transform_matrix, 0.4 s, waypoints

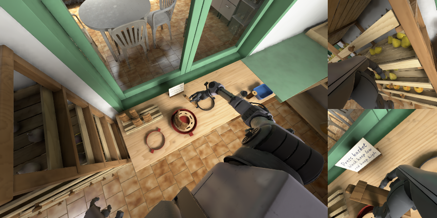R 365 -476 93, 18 91 -37, 47 -41 -78, 23, tips 14 20 124, 23 70 125, 5 45 63, -12 43 56, -28 40 51. L 230 349 225, 16 7 -99, -89 -42 -17, 34, tips 15 -12 124, 23 -80 125, 5 -43 74, -11 -40 66, -27 -38 60. Base. Head -41 68. Camera 203 -38 917, 28 -25 -93, -66 -75 0
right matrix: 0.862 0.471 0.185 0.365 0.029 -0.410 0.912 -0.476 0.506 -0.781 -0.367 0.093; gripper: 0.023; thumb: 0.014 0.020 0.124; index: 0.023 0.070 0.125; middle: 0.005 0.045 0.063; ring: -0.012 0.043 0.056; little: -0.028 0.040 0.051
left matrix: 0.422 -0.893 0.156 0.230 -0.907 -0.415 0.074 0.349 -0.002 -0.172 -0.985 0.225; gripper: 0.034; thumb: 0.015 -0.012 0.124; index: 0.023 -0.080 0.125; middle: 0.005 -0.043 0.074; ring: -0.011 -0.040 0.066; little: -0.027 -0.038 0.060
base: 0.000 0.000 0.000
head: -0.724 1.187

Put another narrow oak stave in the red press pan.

right matrix: 0.912 0.091 0.399 0.335 -0.383 -0.155 0.911 -0.451 0.145 -0.984 -0.106 0.106; gripper: 0.008; thumb: 0.017 0.035 0.121; index: 0.022 0.055 0.121; little: -0.027 0.040 0.051
left matrix: 0.422 -0.893 0.156 0.230 -0.907 -0.415 0.075 0.349 -0.002 -0.173 -0.985 0.225; thumb: 0.015 -0.013 0.124; index: 0.024 -0.080 0.126; middle: 0.005 -0.043 0.073; ring: -0.012 -0.040 0.065
